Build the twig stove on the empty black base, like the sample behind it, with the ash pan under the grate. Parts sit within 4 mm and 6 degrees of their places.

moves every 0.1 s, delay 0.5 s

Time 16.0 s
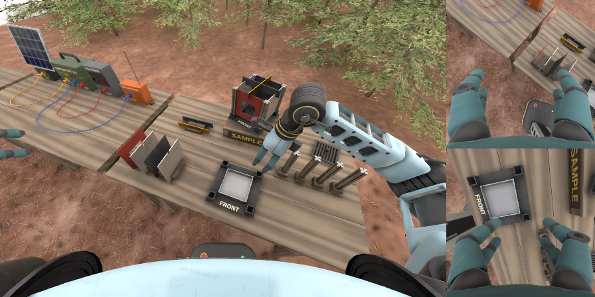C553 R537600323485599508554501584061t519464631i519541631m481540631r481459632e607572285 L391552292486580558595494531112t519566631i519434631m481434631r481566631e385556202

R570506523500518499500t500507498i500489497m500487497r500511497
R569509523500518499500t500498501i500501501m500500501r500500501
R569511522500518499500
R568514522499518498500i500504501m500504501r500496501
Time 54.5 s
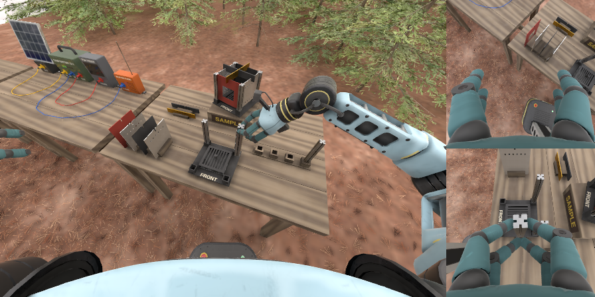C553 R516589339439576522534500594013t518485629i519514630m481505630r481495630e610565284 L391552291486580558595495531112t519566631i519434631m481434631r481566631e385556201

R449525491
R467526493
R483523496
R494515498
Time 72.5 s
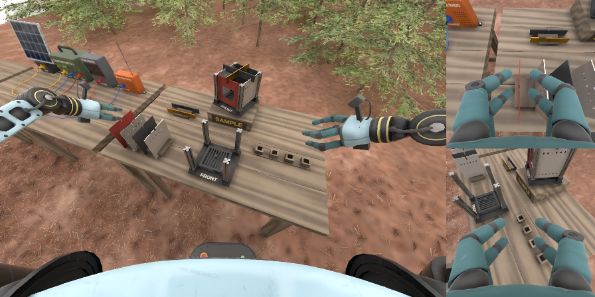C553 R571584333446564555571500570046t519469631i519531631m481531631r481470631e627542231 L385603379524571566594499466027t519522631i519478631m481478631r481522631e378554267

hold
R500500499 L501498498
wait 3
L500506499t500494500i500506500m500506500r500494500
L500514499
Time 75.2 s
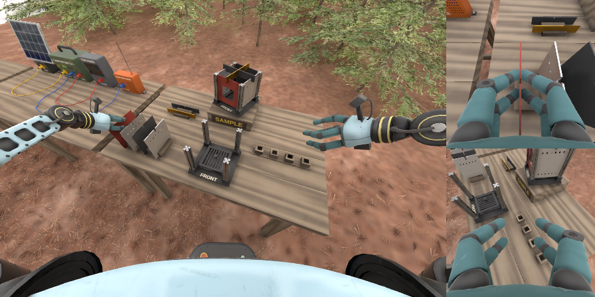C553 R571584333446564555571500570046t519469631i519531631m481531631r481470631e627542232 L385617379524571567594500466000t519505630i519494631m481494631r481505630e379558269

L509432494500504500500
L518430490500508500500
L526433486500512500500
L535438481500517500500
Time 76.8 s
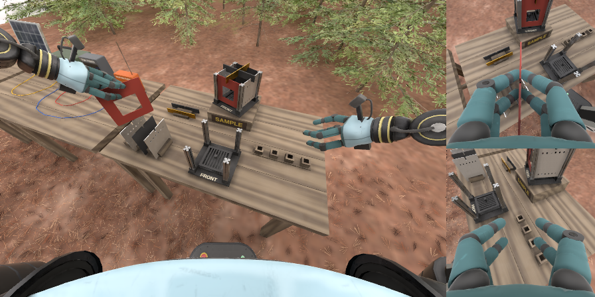C553 R571584333446564555571500570046t519469631i519531631m481531631r481470631e627542232 L421564360556571543560500420000t519505630i519494631m481494631r481505630e377546264

L557497470500526500500e511497522
L557498470500526500500e513496524
L557499470500527499500e515496526
L556501471500526499500
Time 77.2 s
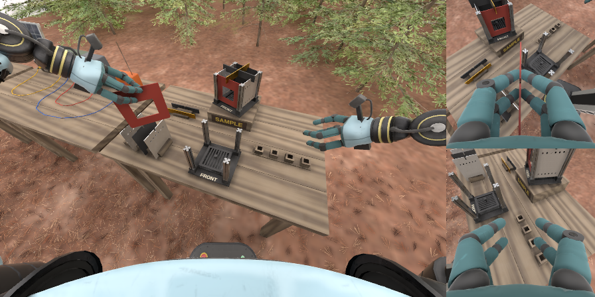C553 R571584333446564555571500570046t519469631i519531631m481531631r481470631e627542232 L439562351566571525535500406000t519505630i519494631m481494631r481505630e378546268

L556502471500526499500
L556506471500526499500
L554510471500525499500
L546517475500521500500
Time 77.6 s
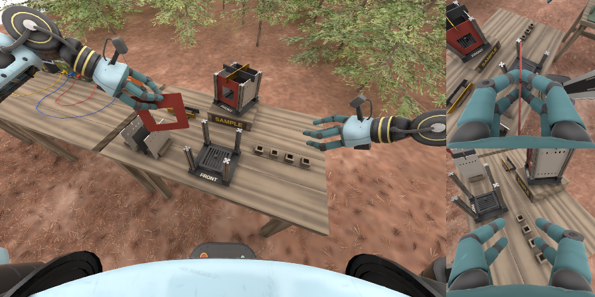C553 R571584333446564555571500570046t519469631i519531631m481531631r481470631e627542232 L455562343570571508511500401000t519505630i519494631m481494631r481505630e381545273

L535522481500516500500
L521522488500510500500t500477485m500536471
L509518493
L502511496e500502500
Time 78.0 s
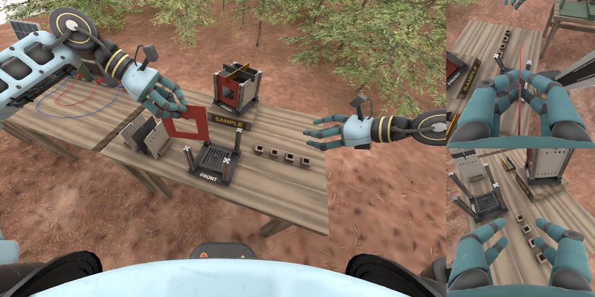C553 R571584333446564555571500570046t519469631i519531631m481531631r481470631e627542232 L473563333570571488482500402000t519505630i519494631m481494631r481505630e387545282

hold
hold
hold
hold
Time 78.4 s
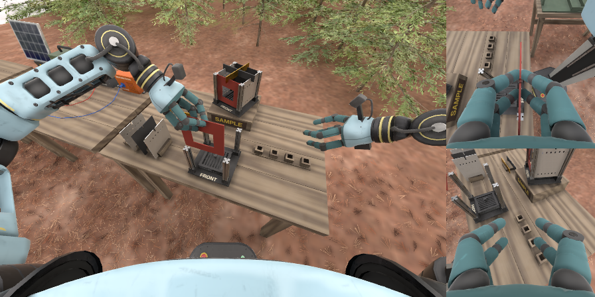C553 R571584333446564555571500570046t519469631i519531631m481531631r481470631e627542231 L484571327566571475465500406000t519505630i519494631m481494631r481505630e393548289

hold
hold
hold
L498499499
hold
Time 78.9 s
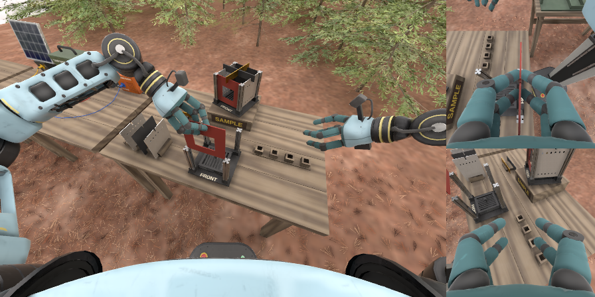C553 R571584333446564555571500570046t519469631i519531631m481531631r481470631e627542231 L485572327566571475465500406000t519505630i519494631m481494631r481505630e393547289

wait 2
L499501499501499500500
L500504499502498500500
L500507499
L499508499
L499509499t500477486i500536470
L499509499
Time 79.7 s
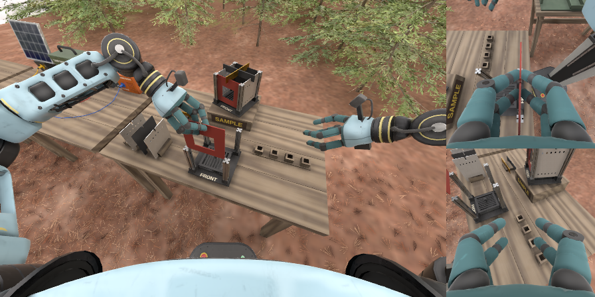C553 R571584333446564555571500570046t519469631i519531631m481531631r481470631e627542231 L484572327566571475465500406000t519505630i519494631m481494631r481505630e393548289

hold
L499503499
hold
hold
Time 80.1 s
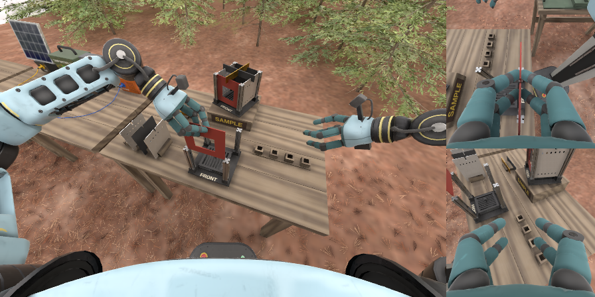C553 R571584333446564555571500570046t519469631i519531631m481531631r481470631e627542231 L484575327567571478467502406000t519505630i519494631m481494631r481505630e392548288

hold
L499509498
L500520498
L499534498
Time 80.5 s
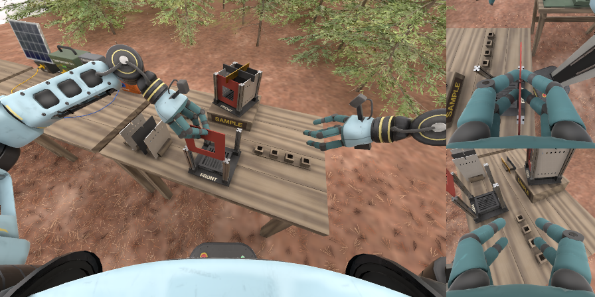C553 R571584333446564555571500570046t519469631i519531631m481531631r481470631e627542231 L484577327567571477466502406000t519505630i519494631m481494631r481505630e392549288

L499544499
L499551499e500515499
L499553499
L499550499
L499546498
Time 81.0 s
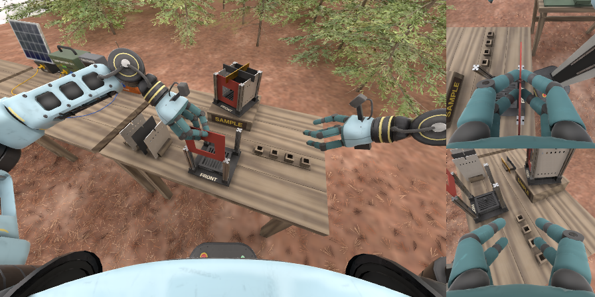C553 R571584333446564555571500570046t519469631i519531631m481531631r481470631e627542232 L484579327567571478467502406000t519505630i519494631m481494631r481505630e391550288

L499535498
L499524498
L499512499
hold
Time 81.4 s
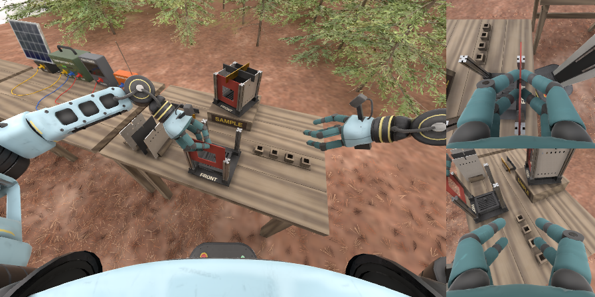C553 R571583333446564555571500570046t519469631i519531631m481531631r481470631e627542231 L485596327567571477466501406000t519505630i519494631m481494631r481505630e392556288

hold
hold
Lt500488494i500521488m500521488r500480488
L499498499t499500500i500499500m500501500r500501500
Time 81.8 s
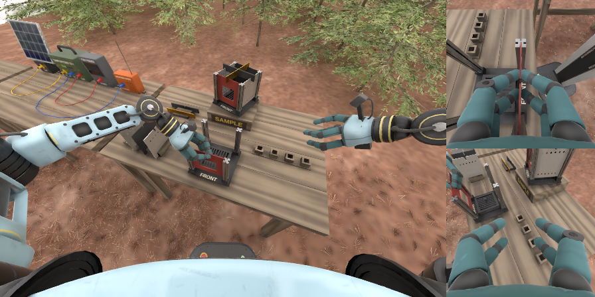C553 R571583333446564555571500570046t519469631i519531631m481531631r481470631e627542231 L484607327567571477466502406000t519505630i519494631m481494631r481505630e392560287

L499490499t500502500i500498500m500498500r500502500
L499481499t500504500i500496500m500496500r500504500
L500468499t500510500i500491500m500490500r500510500
L498460499500499500500t500516500i500486500m500486500r500516500
L491457503500496500500t500511500i500489500m500489500r500512500
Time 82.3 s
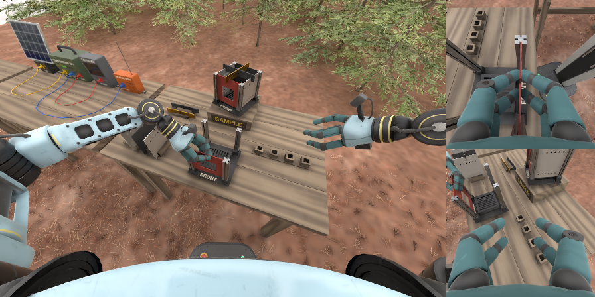C553 R571583333446564555571500570046t519469631i519531631m481531631r481470631e627542232 L484608327567571478466502406000t519506630i519493631m481493631r481506631e392560288

L482459509500491500500
L469468516500485500500r500502500e483486481
L460477521500480499500e480486476
L454485524499476499500e479490472
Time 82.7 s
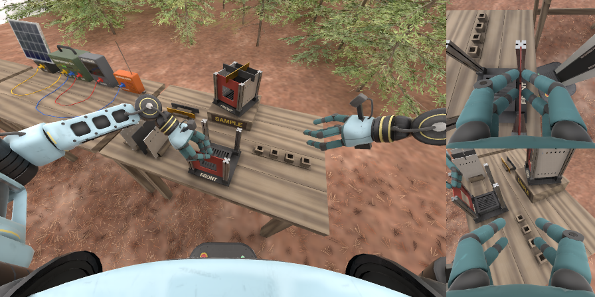C553 R571583333446564555571500570046t519469631i519531631m481531631r481470631e627542231 L484604327567571478467502406006t518511631i519489631m481489631r481511631e392559287

L452491525499475499500
L452494526500474500500
L452496526500475500500
L452498526500474500500
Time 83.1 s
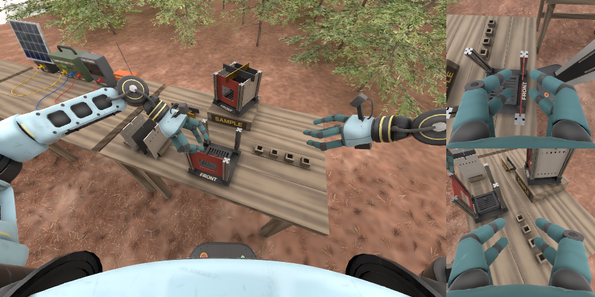C553 R571584333446564555571500570046t519469631i519531631m481531631r481470631e627542232 L478590331569571485477502403027t518522631i519478631m481478631r481522631e387553282

L452500525500474500500
L451501525500474500500
L452501525500475500500
L452502526500475500500
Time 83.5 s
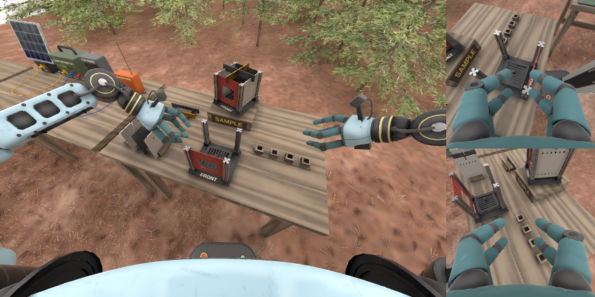C553 R571584333446564555571500570046t519469631i519531631m481531631r481470631e627542232 L465587339571571501501501400028t518522631i519478631m481478631r481522631e382552275

L453502526500475500500
L452503526500474501500
L453504526500474501500
L453505526500474500500
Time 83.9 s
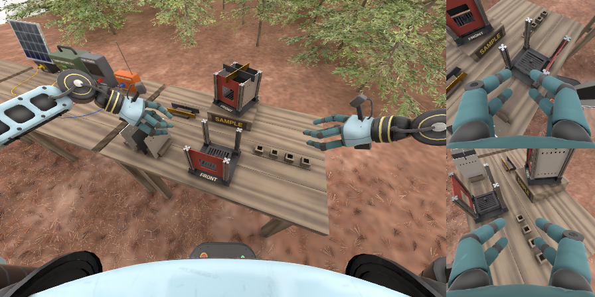C553 R571584333446564555571500570046t519469631i519531631m481531631r481470631e627542232 L448587349567570523532501405028t518522631i519478631m481478631r481522631e377551266

L453506526500474500500
L453508526500474500500
L453510527501474500500
L453514527501474501500e501500505
